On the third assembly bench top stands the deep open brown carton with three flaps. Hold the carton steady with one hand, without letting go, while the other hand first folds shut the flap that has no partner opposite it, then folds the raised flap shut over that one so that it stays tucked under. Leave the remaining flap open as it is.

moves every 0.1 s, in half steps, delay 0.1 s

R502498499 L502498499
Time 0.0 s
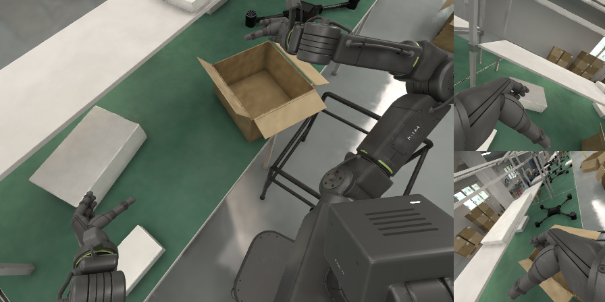C563 R510600389414536537547526585081t513490603i518589604m503590605r489590602l476588586e608600343 L430618285518548586598487487081t513510603i518411604m503411605r489410602l476412586e444626175

Lt506497501i500497499m500499500
Lt531478501i501492497m500492499r500497499
Lt549452489i503479488m500481496r499490496l498496498
L502500496t543430472i504473481m500470487r497477487l495492494
R502498496 Lt511424460i504477481m500471483r496474483l492487488
Lt490445468i502486486m500484489r497483488l492488488
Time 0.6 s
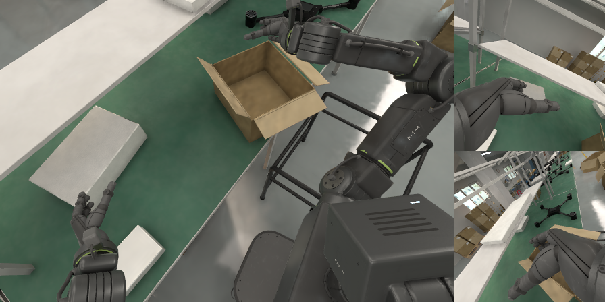C563 R510600389414536537547526585081t513490603i518589604m503590605r489590602l476588586e608600343 L430618285518548586598486487065t561470596i520393594m503392601r488399598l475410584e444626175

Lt482470482i501495494m500492493r498492493
Lm500495495r499495495
Lt492495498
R503508500502498499500e505500496 L502498499
R505522503502492496500e509506495 Ll499497497
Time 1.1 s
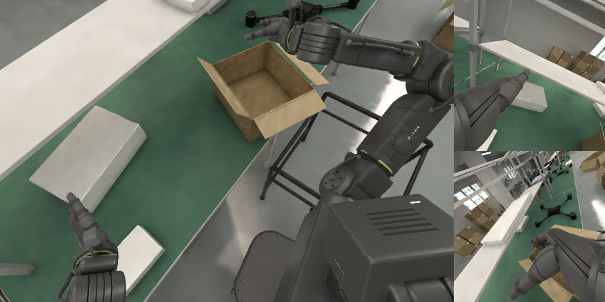C563 R510600389414536537547526585081t513490603i518589604m503590605r489590602l476588586e608600343 L430618285518548586598486487025t549414563i522382585m503372586r485379583l467400575e444626175

R510546512504486489500 Ll499497496
R515570521506478485500 Lt501500500l499498497
R517592527506472479500 Ll500498498
R518608532507466477500e534550498 Ll500498497
R519618533507464474500e532536489
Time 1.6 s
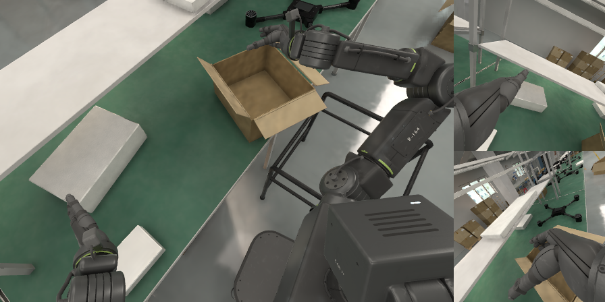C563 R512610392413541528539520590081t513490603i518589604m503590605r489590602l476588586e612606344 L430618285518548586598486487024t548413562i522382585m503371585r485378582l467398574e444626175

R521620532509464472500 Lt499500500
R521622532509464472500
R521622532509462472500
R520622535509462472500
R520622535509462472500
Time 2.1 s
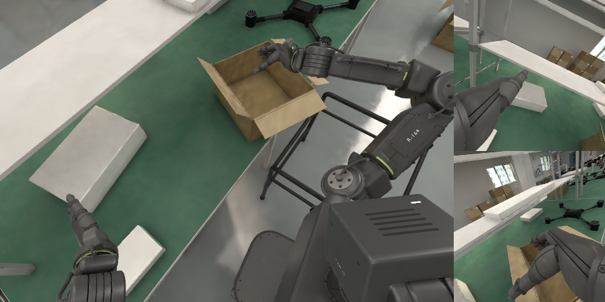C563 R515635398418556508516509598081t513490603i518589604m503590605r489590602l476588586e617612342 L430618285518548586598486487024t547413562i522382585m503371585r485378582l467398573e444626175

R520622535510464474500
R520622535510464474500
R520622535510464474500
R519622533509462472500
R518616532510464474500
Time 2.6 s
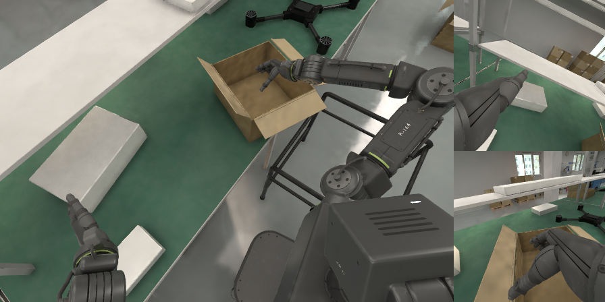C563 R519661406429570492490502599081t513490603i518589604m503590605r489590602l476588586e614613346 L430618285518548586598486487024t547413562i522382585m503371585r485378582l467398573e444626175

R517608530510468474500
R513588526509472480500
R511566517507478484500
R508540509504486489500
R505520503
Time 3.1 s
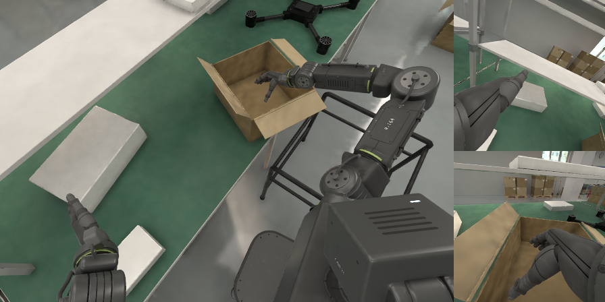C563 R523683411445581482468500595081t513490603i518589604m503590605r489590602l476588586e609621353 L430618285518548586598486487024t547413562i522382584m503371585r485378582l467397573e444626175

Li500498497
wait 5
R502496496
hold
R502496496
Ll499499498
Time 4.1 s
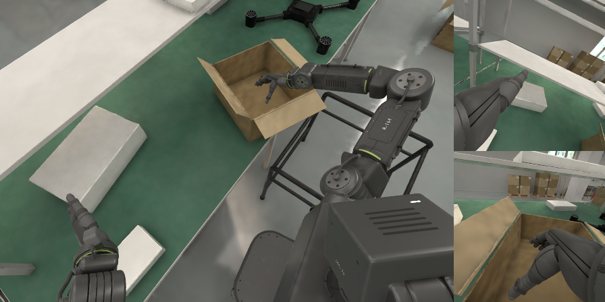C563 R523686412448583481466500594081t513490603i518589604m503590605r489590602l476588586e609623354 L430618285518548586598486487024t547413562i522382584m503371585r485378582l467397572e444626175

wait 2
R494510492t500503501i500497501m500497500r500497500l500498501 Ll500499499
R483526485t500509501i500491501m500491500r500491500l500494503
R471544477t500512501i500488501m500488500r500488500l500492504 Ll500499498
R465558472t500511500i500488500m500488500r500488500 L500500497l500498498
R461568467t500503500i500499500m500499500r500495500l500495502 L506508501501504502500
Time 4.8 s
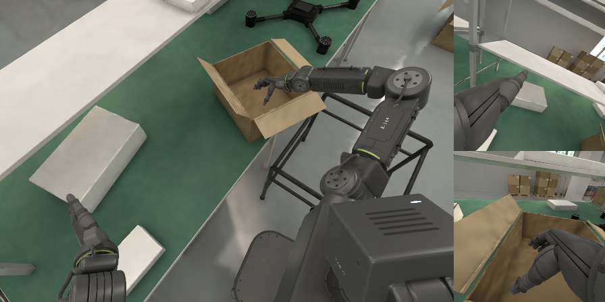C563 R521689410448583481466500594071t513498605i518580606m503582605r490582602l476583588e607623356 L430618285518548586598486487024t547413562i522382584m503371585r485378582l466397572e444626175

R458568464t500516500i500493500m500496500r500495500l501494502 L512516506502508506500l500499498
R462558459t500504500i500497500m500496500 L520530512505512509500l500499498
R468542454t500512500i500494500m500496500l500497501 L529544517506518513500
R471524449t500496500i500500499 L539560523509522518500l500499499
R475510446m500499500 L546572522509526521500
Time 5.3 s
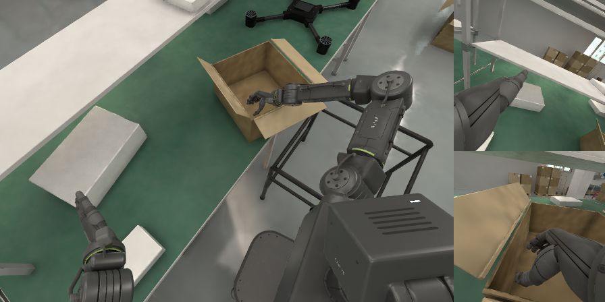C563 R513702403448583480466501594051t513510605i518572606m503574605r490574602l477575591e603631360 L432622287521547586598491481024t547413562i522381584m503371585r485378582l467397572e444629175

R472504440i500501500 L553580521510528522500
R466500435 L558584520512530524500l499499498
R461500429t502497499m500499500 L564586515512530524500
R457498427t503496499 L564590510512530524500e505560493
R457498427 L566592506510528525500l500499499
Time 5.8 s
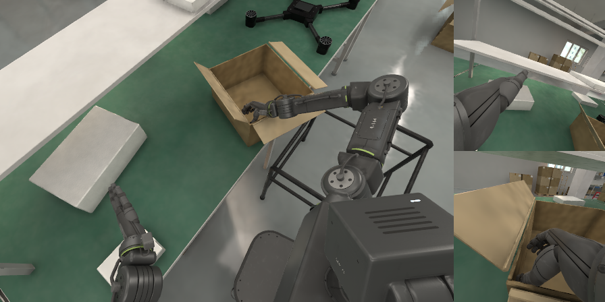C563 R507704392448583480466500594052t510508605i518572605m503573605r490573602l477575591e603634360 L443638292530545584592509462024t547413562i522381584m503371585r485378582l466397572e443641174

R457498427t504497500 L568590504510528525500
R457496427t505497500 L571590502510526525500
R457496427 L571588499509524524500l500499498
R457498427t505497500 L572588496509524524500
R459498427 L572586496509522524500i500499499
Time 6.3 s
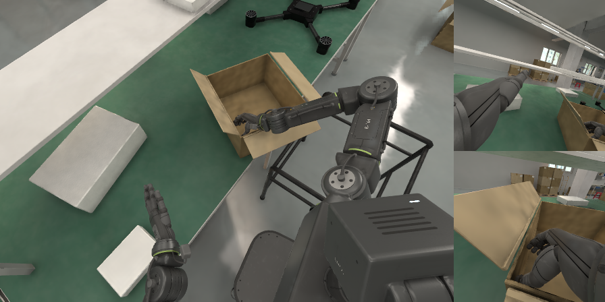C563 R498704378448583481466500594054t511506604i518572605m503573605r490573602l477575591e599638363 L457657294538546580580528447024t547413562i522381584m503371585r485378582l466396571e445655173

R460498432t504498500 L566578496508520522500l500499499
R463498435 L559566496505518519500i501498498
R468498444 L545550495504514515500e516536500
R475498456 L532536495503510510500l500499498e511522501
R485498471t502498501 L519522495i500499499
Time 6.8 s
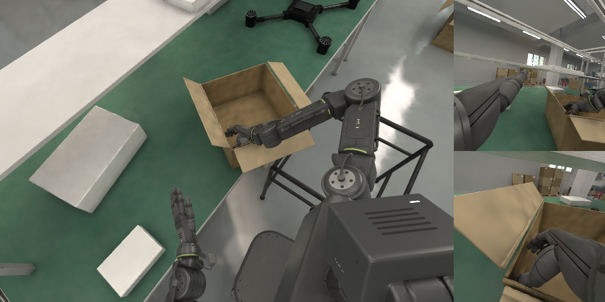C563 R490704365448583481466500594054t514506604i517572605m503573605r490573602l477575591e591643366 L470673293541548577567542438025t547413562i523380582m503371585r485378582l467396571e450669172

hold
R498500491t501498501 Ll499499499
Rt501498500
Rt499504500i500497500m500498500
Rt499515499i500492500m500495500 Ll500499499
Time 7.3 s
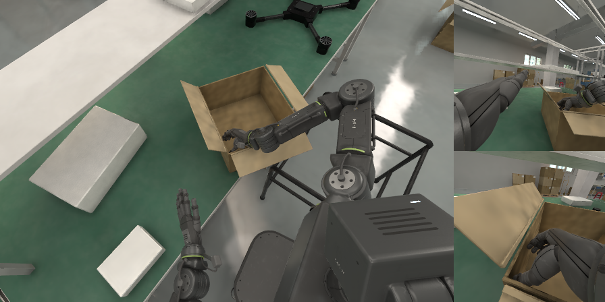C563 R488704361447583481466500594055t514505605i517573605m503573605r490573602l477575591e588645367 L472676293542549577564544437025t547413562i523379581m503371585r485378582l466396571e451670172

Rt500527496i500486499m500493499
Rt499497499i500502500m500502500
Rt499488500i500507500
L502498496
hold
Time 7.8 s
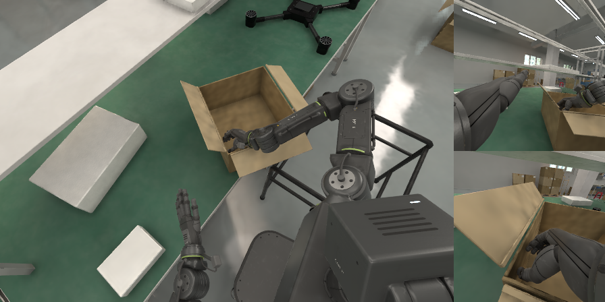C563 R488704361448583481466500594043t513514604i517569606m503571605r490573602l477575591e588645367 L472676293542549577564544437025t547413562i523379581m503371585r485378582l466395570e451670172

hold
R509490511 L511508501500502503500
R517480525 L525518506501506507500
R526464548502500499500 L544534510501510514500
R530450569505500496500 L563548514502512519500
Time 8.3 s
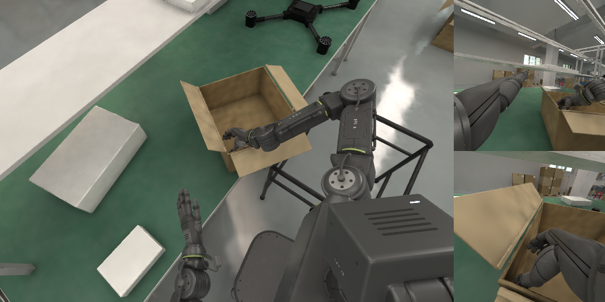C563 R489703363448583481466500594053t512507604i517572605m503573605r490573602l477575591e590644367 L474677293542549576563544436025t547413562i523379581m503371585r485378582l466395570e451671173

R529436590509502495500 L579562516503516523500
R527428604511502494500 L589572515503518526500
R526426612512502493500 L595578516503520529500
R527430620512504493500 L595582516501520530500
R526440625512504493500 L595582516501520530500e528552541
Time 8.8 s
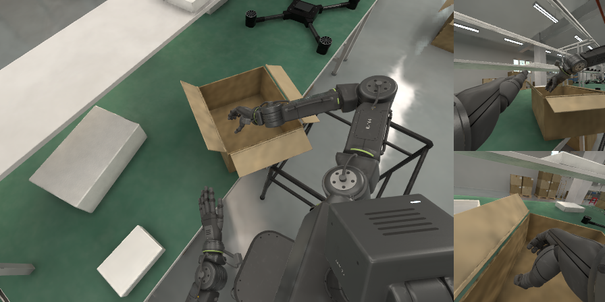C563 R495691381451586485466497594053t512507604i517572605m503573605r490573602l477575591e598637363 L489690297542555572548555431025t547413562i523379581m503371585r485378582l466395570e456683179

R526456631512504493500 L598582516501520530500
R525472634512502493500 L596582517501520533500
R527486635512502493500 L597582522501520533500
R528496637513502494500 L595578526501520533500
R526500638513504494500 L596576533500520536500
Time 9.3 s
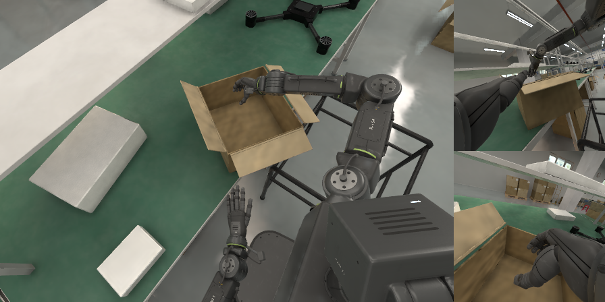C563 R500683409455589493468492594053t512507604i517572605m503573605r490573602l477575591e598636363 L509707301538563567524563427025t547413562i523379581m503371585r485378582l466395570e463694188

R526504638512504493500 L595572542500520536500e525528585
R525504636512504493500 L593566548500520536500
R525506629512504493500 L584556553499520534500
R523506618512504493500 L572546555498518530500
R518504593 L555532546499514524500
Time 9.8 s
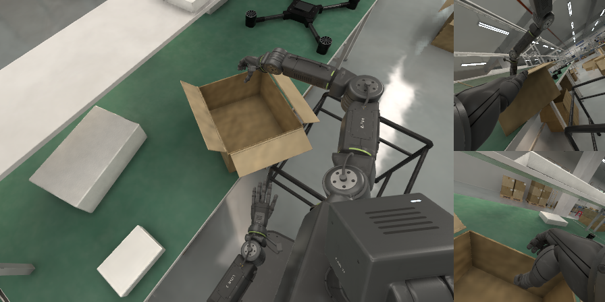C563 R505684437459591500469486594053t512507604i517572605m503573605r490573602l477575591e589641367 L528722310531572563497566425025t547413562i523379581m503371585r485378582l466395570e469701205

R513502567507502497500 L539520535500510516500
R509500537 L523510520500504510500
R504500515
hold
R500500497502500499500
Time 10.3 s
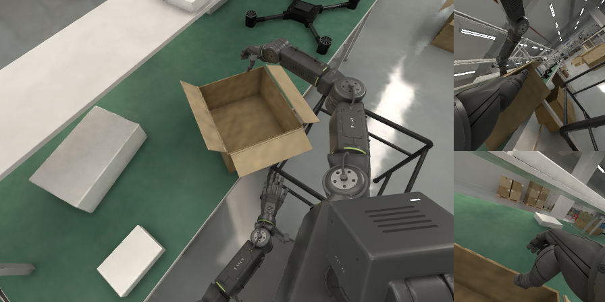C563 R508684452461592504469483594053t512507604i517572605m503573605r490573602l477575591e580645370 L535727317526575560485565426025t547413562i523379581m503371585r485378582l466395570e472701216

R500498497
hold
hold
R496510495t500506500i500495500m500495500r500495500l500494500 L496498508
R492522493 L492500519501502502500
R488536492m500495500r500495500l500495500 L489500532
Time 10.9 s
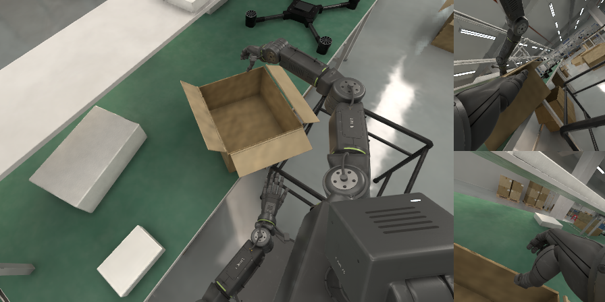C563 R508685452462592505469482593049t513509605i517570605m503570605r490571602l477571592e580645370 L535727318526575560485565426025t547413562i523379581m503371585r485378582l466395570e472701217

R487540490t500504500i500495500m500495500r500495500l500495500 L489500537503502503500
R487544490t500504500i500495500m500495500r500495500l500494500 L487500538
R486544488t500504500i500495500m500495500r500495500 L487500541503500503500
R484544490t500504500i500495500m500495500r500495500l500495500 L486500540501500504500e500488538
R486544488t500504500i500495500m500495500r500495500l500495500e481510502 L487500541501500504500e500486538
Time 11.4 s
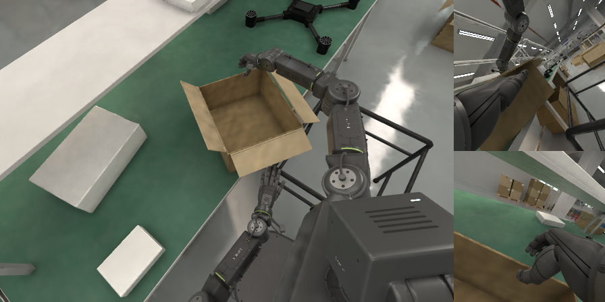C563 R505694450462592505469482593035t513515605i517563605m503563605r490564602l477563592e578648370 L532728326525575561483566426025t547413562i523379581m503371585r485378582l466395570e472700222

R487540490t500504500i500495500m500495500r500495500l500495500 L488500536e502488534
R488534492t500504500i500495500m500495500r500495500l500495500 L491498530503500503500e506492526
R494522492t500504500i500495500m500495500r500495500l500495500 L494498518
Rt500505500i500495500m500495500r500495500l500495500 L498498510
Rt500505500i500494500m500495500r500495500l500495500
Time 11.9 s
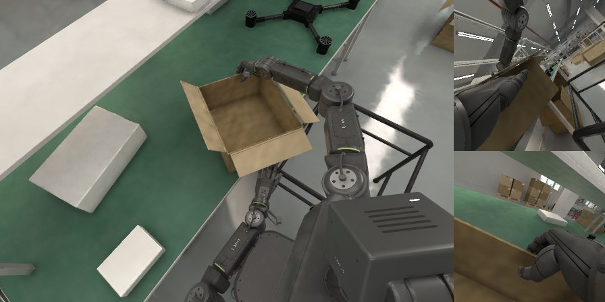C563 R502702449461592505469482593022t513521605i517555605m504555605r490556602l477556592e575650370 L530728333524575562481566427025t547413562i523379581m503371585r485378582l466395570e473698228

Rt500505500i500494500m500495500r500495500l500495500
R500498497t500505500i500494500m500494500r500495500l500495500
Rt500505500i500494500m500494500r500495500l500495500
Rt500505500i500494500m500494500r500495500l500495500
Rt500505500i500494500m500494500r500494500l500495500
